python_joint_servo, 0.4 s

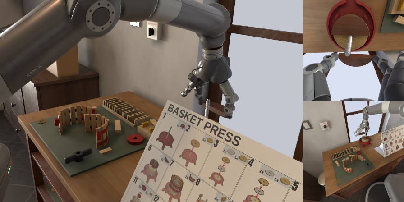R joints -4 48 28 59 -46 77 -100, 775 237 968, 20 6 -98, -30 95 0, 104, tips 0 -58 176, 30 126 156, 0 70 178, -30 125 156. Torso joints 670. Base. Camera 345 -508 1316, 25 89 -38, 97 -26 3
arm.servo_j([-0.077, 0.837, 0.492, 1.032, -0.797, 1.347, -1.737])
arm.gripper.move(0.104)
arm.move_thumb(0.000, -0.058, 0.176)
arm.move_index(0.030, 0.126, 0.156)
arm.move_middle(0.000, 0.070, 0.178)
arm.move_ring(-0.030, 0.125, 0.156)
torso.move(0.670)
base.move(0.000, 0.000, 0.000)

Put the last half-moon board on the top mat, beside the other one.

arm.servo_j([-0.007, 0.757, 0.519, 1.203, -0.757, 1.243, -1.717])
arm.gripper.move(0.090)
arm.move_thumb(0.000, -0.039, 0.175)
arm.move_middle(0.000, 0.045, 0.179)
arm.move_ring(-0.030, 0.127, 0.156)
